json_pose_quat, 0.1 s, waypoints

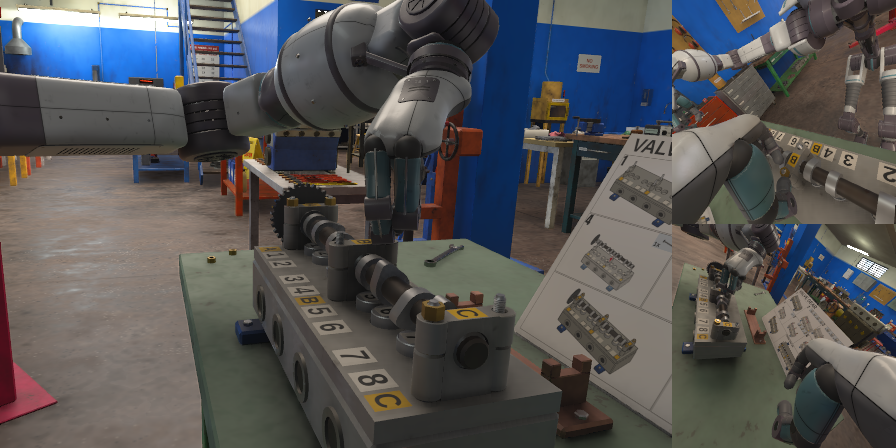R 666 -415 221, -1 0 -100, 70 72 0, 10, tips 24 37 133, 26 80 135, 9 54 92. L 643 2 161, -1 0 -100, 59 81 0, 11, tips 25 -36 133, 26 -80 135, 9 -54 92. Base. Camera 417 -470 297, 32 92 -23, 95 -32 4
{"right": {"position": [0.666, -0.415, 0.221], "rotation": [0.005, -0.375, -0.927, 0.001], "gripper": 0.010, "thumb": [0.024, 0.037, 0.133], "index": [0.026, 0.080, 0.135], "middle": [0.009, 0.054, 0.092]}, "left": {"position": [0.643, 0.002, 0.161], "rotation": [0.003, -0.311, -0.951, 0.001], "gripper": 0.011, "thumb": [0.025, -0.036, 0.133], "index": [0.026, -0.080, 0.135], "middle": [0.009, -0.054, 0.092]}, "base": [0.000, 0.000, 0.000]}

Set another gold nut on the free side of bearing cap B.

{"right": {"position": [0.667, -0.415, 0.221]}, "left": {"position": [0.637, 0.011, 0.187], "index": [0.026, -0.081, 0.135], "middle": [0.009, -0.054, 0.093]}}
